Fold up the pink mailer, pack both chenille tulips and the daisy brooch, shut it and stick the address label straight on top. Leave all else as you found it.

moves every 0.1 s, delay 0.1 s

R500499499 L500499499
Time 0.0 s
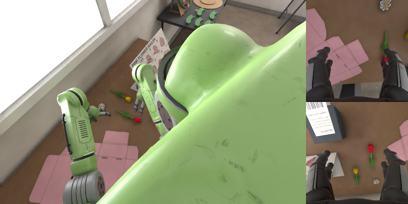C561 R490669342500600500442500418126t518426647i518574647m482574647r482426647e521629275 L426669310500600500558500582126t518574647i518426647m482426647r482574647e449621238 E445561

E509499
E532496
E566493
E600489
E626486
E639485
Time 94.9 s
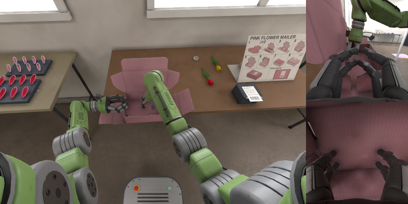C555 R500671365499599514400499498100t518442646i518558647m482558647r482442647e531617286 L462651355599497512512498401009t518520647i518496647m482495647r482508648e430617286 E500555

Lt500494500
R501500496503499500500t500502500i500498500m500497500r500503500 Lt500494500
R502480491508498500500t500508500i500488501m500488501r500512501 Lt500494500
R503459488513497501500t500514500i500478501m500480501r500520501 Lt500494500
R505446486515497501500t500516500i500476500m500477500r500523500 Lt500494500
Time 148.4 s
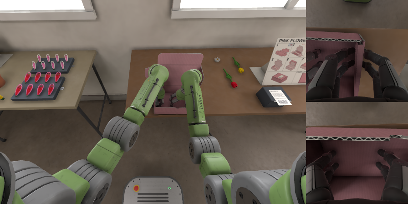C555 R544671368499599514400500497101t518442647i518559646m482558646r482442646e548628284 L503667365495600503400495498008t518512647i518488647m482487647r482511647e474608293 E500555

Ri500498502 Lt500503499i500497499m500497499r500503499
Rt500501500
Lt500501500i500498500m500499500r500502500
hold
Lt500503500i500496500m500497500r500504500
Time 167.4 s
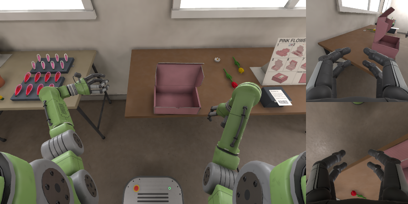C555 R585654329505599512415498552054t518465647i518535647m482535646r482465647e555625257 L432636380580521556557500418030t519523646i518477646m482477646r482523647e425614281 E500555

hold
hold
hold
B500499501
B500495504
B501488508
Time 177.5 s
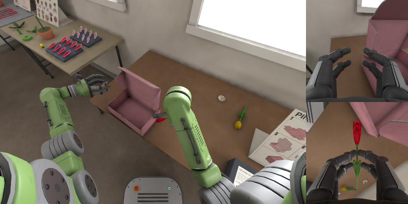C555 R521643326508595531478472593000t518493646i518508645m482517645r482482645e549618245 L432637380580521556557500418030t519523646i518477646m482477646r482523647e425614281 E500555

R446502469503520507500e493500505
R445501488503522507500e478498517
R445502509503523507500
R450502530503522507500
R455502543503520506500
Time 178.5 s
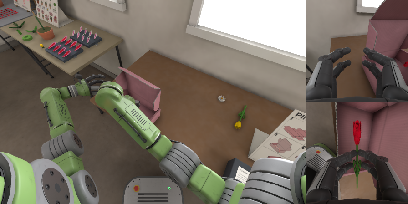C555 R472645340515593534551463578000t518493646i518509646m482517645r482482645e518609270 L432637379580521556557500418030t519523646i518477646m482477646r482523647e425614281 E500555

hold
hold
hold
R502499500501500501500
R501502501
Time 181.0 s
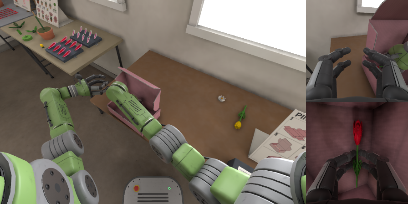C555 R474672359521594527557466575003t518492646i518511646m482519645r482481646e513611284 L433637379580521556557500418030t519523646i518477646m482477646r482523647e425614281 E500555

Rt500492500i500507500m500506500r500493500
Rt500484501i500516500m500514501r500485501
Rt500480501i500520500m500519501r500477501
Rt500484500i500515500m500513501r500475501
Rt500486500i500508500m500505500r500476500
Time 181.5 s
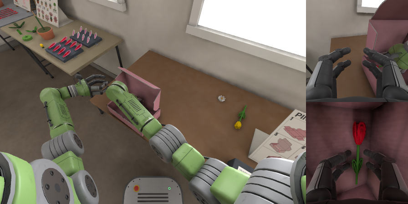C555 R474672359521594528557465575034t518477646i518527646m482535646r482471645e513611285 L432637379580521556557500418030t519523646i518477646m482477646r482523647e425614281 E500555

Rt500489500r500478500
Rt501491501r500479501
Rt500495501m500498500r500492502
Rt500499501m500497500r500501502
Rt500500501r500503502
Rr500504502
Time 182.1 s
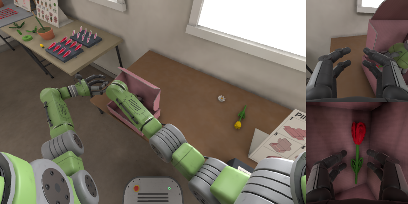C555 R474671360521594527557466575047t518469646i518531646m482534646r482464645e512610285 L432637379580521556557500418030t519523646i518477646m482477646r482523647e425614281 E500555

R502502498t500504500i500492499m500492499r500507501
R501490497501501500500t500511498i500481496m500481496r500517498
R498474494502501501500t500512497i500480495m500480495r500518496
R491457486504500502500t500494501i500507501m500506501r500496501
R487451476505499503500
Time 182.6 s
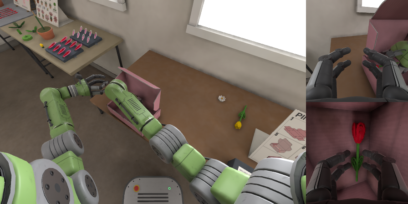C555 R474669358521594527558466574028t518477645i518521645m482522644r482476645e513609283 L433638379580521556557500418030t519523646i518477646m482477646r482523647e426614281 E500555

R488450468505498503500e503496480
R497456463503496503500
R515472458500492501500
R533487453498489499500
R542496450497487497500
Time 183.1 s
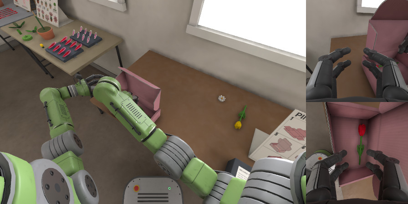C555 R470646345514593535556464574047t518469647i518531646m482531646r482469647e519609271 L433637379581520556557500418030t519523646i518477646m482477646r482523647e426614281 E500555

R544498450497486497500e544513461
R545499451497485497500
R547499456496485496500
R551498477495483495500
R555499502495482495500
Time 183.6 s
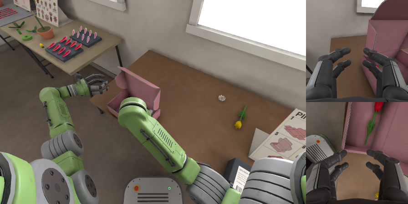C555 R492643318507594535532465588047t518468647i518531646m482532646r482469647e542614250 L432636380581521556557500418030t519523646i518477646m482477646r482523647e425614281 E500555

R553500526495483495500
R549501540495485495500
R547500547496485495500
R549500544496485496500
R554501535496485496500
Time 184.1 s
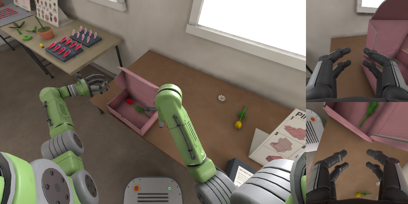C555 R518643331505596528502472596047t518468647i518531646m482532646r482469647e546616251 L432637380580521556557500418030t519523646i518477646m482477646r482523647e425614281 E500555

R560503524497485496500t500497500i500503500m500503500r500497500
R564505513497485496500r500496500
R566506505497485496500t500497500i500503500
R566506502497485496500
R566506501497485497500
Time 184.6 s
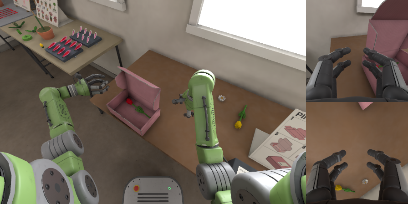C555 R544645342503597523478479595052t518466647i518534646m482534646r482466647e549617258 L432637379580521556557500418030t519523646i518477646m482477646r482523647e425614281 E500555

R566507501496486497500
R567507501496486496500
R566506501496486496500
R566506501496485496500
R566506501496485496500
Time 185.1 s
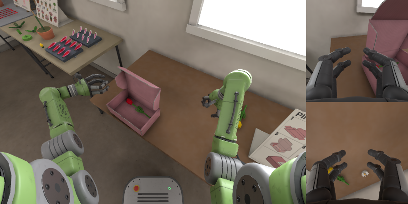C555 R580649343502599516451487586053t518465647i518534646m482534646r482465646e557618266 L432637379580521556557500418030t519523646i518477646m482477646r482523647e425614281 E500555

R566507501497485496500
R566507500497486496500
R566506500497486496500
R565505501496486496500
R560505501497486496500
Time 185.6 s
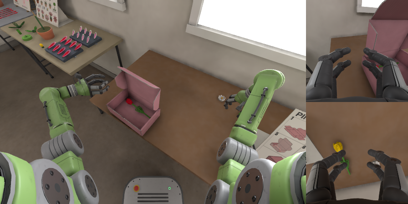C555 R613652343504599510430495571053t518465647i518534646m482534646r482465646e572617276 L432637379580521556557500418030t519523646i518477646m482477646r482523647e425614281 E500555

R540503500498491497500
hold
R502499498
hold
R501501499 Le499494502
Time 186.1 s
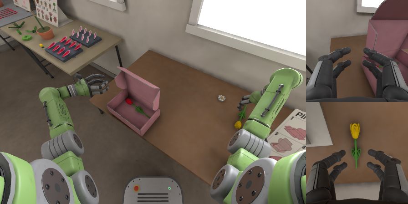C555 R630654344505600507421500561053t518465647i518535646m482534646r482465646e580614282 L432637379580521556557500418030t519523646i518477646m482477646r482523647e425614281 E500555

R506517499497499502500
R511531498494499505500
R509535497494499505500
R505528499
R501524499
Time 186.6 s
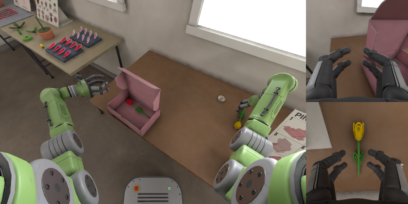C555 R633663343501600502421500561053t518465647i518535646m482534646r482465646e584615284 L432638379580521556557500418030t519523646i518477646m482477646r482523647e425614281 E500555

R499520498
R499512498
R499505499
R500500500
hold
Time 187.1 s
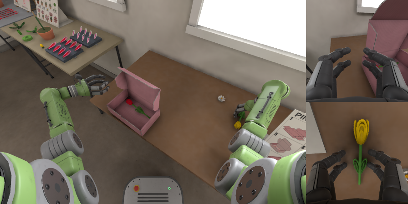C555 R633674343500600500420500560053t518465647i518535646m482534646r482465646e584618284 L432637379580521556557500418030t519523646i518477646m482477646r482523647e425614281 E500555

hold
hold
hold
Rt500503500i500498500m500498500r500503500
Rt500505500i500495500m500495500r500505500
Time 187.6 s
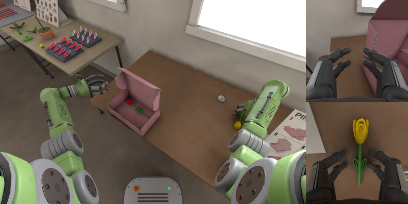C555 R633674343500600500420500560053t518465647i518535646m482534646r482465646e584618284 L432638379580521556557500418030t519523646i518477646m482477646r482523647e425614281 E500555

hold
Rt500505500i500495500m500496500r500505500
Rt500505500i500495500m500496500r500505500
Rt500505500i500495500m500496500r500505500
Rt500505500i500495500m500496500r500505500
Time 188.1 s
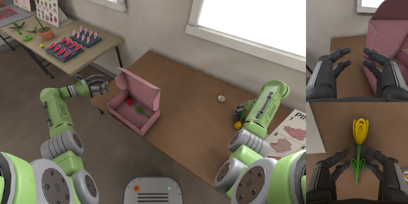C555 R633674343500600500420500560039t518473647i518528646m482529646r482472647e584618284 L432638379580521556557500418030t519523646i518477646m482477646r482523647e425614281 E500555

Rt500505500i500495500m500496500r500505500
Rt500505500i500495500m500496500r500505500
Rt500505500i500496500m500501500r500499500
Rt500505500i500496500m500501500r500499500
Rt500505500i500496500
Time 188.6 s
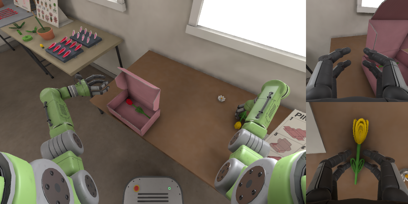C555 R633674343500600501420500560025t518480647i518521646m482527647r482475647e584618284 L432638379580521556557500418030t519523646i518477646m482477646r482523647e425614281 E500555

Rt500505500i500496500
Rt500505500i500496500
Rt500505500i500496500
Rt500505500i500496500
Rt500505500i500496500
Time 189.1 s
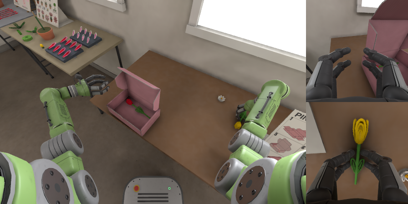C555 R633674343500600500420500560012t518488647i518516646m482527647r482474647e584618284 L432638379580521556557500418030t519523646i518477646m482477646r482523647e425614281 E500555

Rt500505500i500495500
Rt500505500i500501500
Rt500501499i500497499m500497499r500504499
Rt500505497i500491496m500491498r500510497
Rt500508495i500484493m500484496r500516495
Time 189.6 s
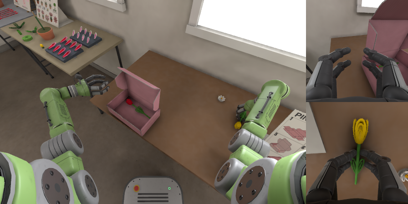C555 R633674343500600500420500560006t518493647i518515647m482527646r482474647e584618284 L432638379580521556557500418030t519523646i518477646m482477646r482523647e425614281 E500555

Rt500510495i500483493m500484496r500517495
Rr500515495
Rm500487496r500513496
hold
hold
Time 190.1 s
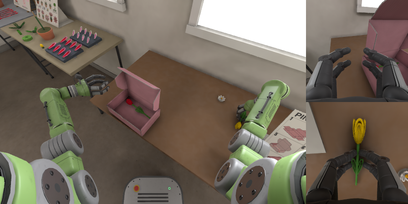C555 R633674343500600500420500560002t518494646i518511646m482522646r482479646e584618284 L432638379580521556557500418030t519523646i518477646m482477646r482523647e425614281 E500555

hold
R500488499
R500476499t500509496m500492497r500510497
R499462499504500497500
R497455498507501494500
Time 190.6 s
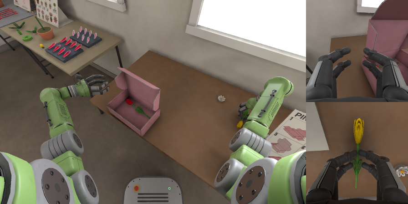C555 R633667343501600501420500560000t518494645i518510645m482519645r482482645e584617284 L432638379580521556557500418030t519523646i518477646m482477646r482523647e425614281 E500555

R489449498511502492500
R477451498512505492500
R459466499509509496500
R444483501506512501500
R437494502504514505500t500509496m500494499r500506498
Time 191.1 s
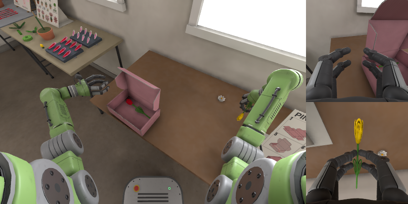C555 R622646343513598518426498567000t518495645i518510645m482518644r482483645e574617276 L432637379580521556557500418030t519523646i518477646m482477646r482523647e425614281 E500555

R435498502503515506500e471502485
R434499502503514506500e474502486
R434499501503514506500e476502486
R435498501503514506500 Le500503500
R435499501503515506500
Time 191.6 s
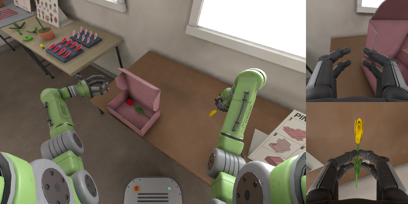C555 R589646344510597521446488583000t518495645i518510645m482518645r482483645e559619267 L432639379580521556557500418030t519523646i518477646m482477646r482523647e425614281 E500555

R435499501503515507500
R434499500503514507500
R435499495503514507500
R436499488503515507500
R439500478502515507500
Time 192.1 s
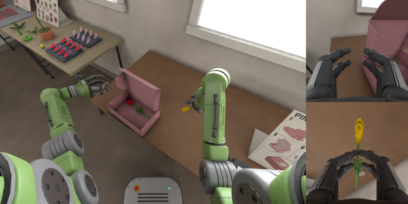C555 R556644344507597524471479593000t518495645i518510645m482518645r482483645e551617260 L432638379580521556557500418030t519523646i518477646m482477646r482523647e425615281 E500555

R442500471501515507500e494500475
R445501465501514508500e498502475
R446501463501514508500e501504477
R446501462501514508500t500509495i500485493m500495498e503503481 Le500500501
R446501462500515508500e503503486
